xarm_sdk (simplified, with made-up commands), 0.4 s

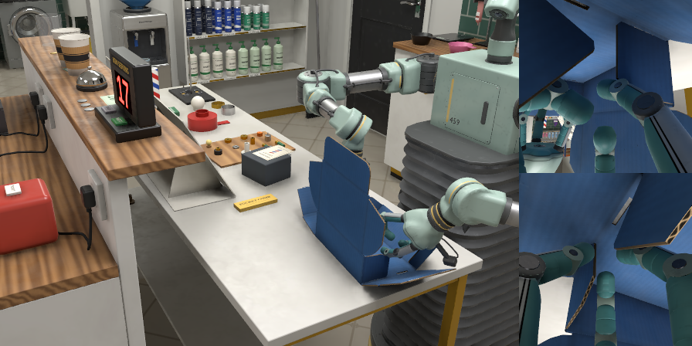R 476 -30 829, 10 7 -99, 10 99 8, 24, tips 0 -20 147, 17 10 146, -17 10 147. L 505 172 847, 30 -61 -73, 62 71 -34, 10, tips 0 0 147, 17 -10 108, -16 -10 108. Base. Camera 1259 970 1531, -43 -80 -42, -88 47 0
right.set_servo_cartesian([475.5, -30.3, 829.2, 175.2, 5.3, 173.8])
right.set_gripper_position(143)
right.move_thumb(0.0, -20.1, 146.5)
right.move_index(16.6, 10.3, 146.1)
right.move_middle(-17.2, 10.4, 146.8)
left.set_servo_cartesian([505.3, 171.9, 847.3, -155.4, 36.1, 154.3])
left.set_gripper_position(58)
left.move_thumb(0.0, -0.3, 146.8)
left.move_index(16.8, -9.8, 107.8)
left.move_middle(-16.1, -9.8, 108.4)
base.move(0.0, 0.0, 0.0)

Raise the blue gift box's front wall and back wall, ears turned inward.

right.set_servo_cartesian([503.5, -31.2, 834.2, 180.0, 19.9, 174.2])
right.set_gripper_position(144)
right.move_thumb(0.0, -20.5, 146.1)
right.move_index(16.9, 10.3, 146.1)
right.move_middle(-17.7, 10.9, 146.5)
left.set_servo_cartesian([506.3, 172.8, 843.8, -155.3, 36.1, 154.4])
left.set_gripper_position(72)
left.move_thumb(0.0, 2.9, 148.1)
left.move_index(16.9, -9.9, 107.8)
left.move_middle(-16.1, -9.9, 108.5)
base.move(-0.1, 0.1, 0.0)
